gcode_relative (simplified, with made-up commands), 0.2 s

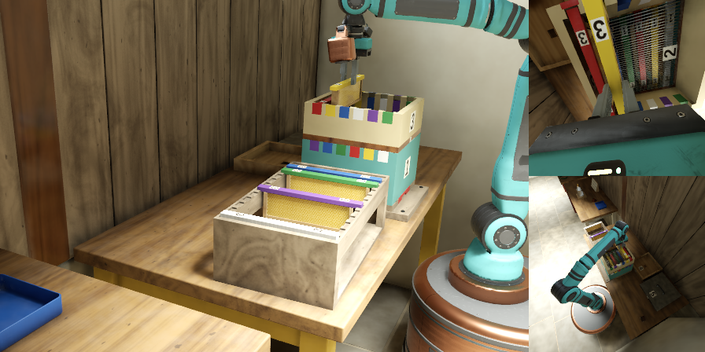R 565 27 348, -1 0 -100, -93 38 0, 19. Camera 674 1708 609, 7 -94 -32, -100 -9 3

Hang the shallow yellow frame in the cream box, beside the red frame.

G91 G1 X0.1 Y-0.1 Z-18.5 A0.0 B0.0 C0.0 S0.2
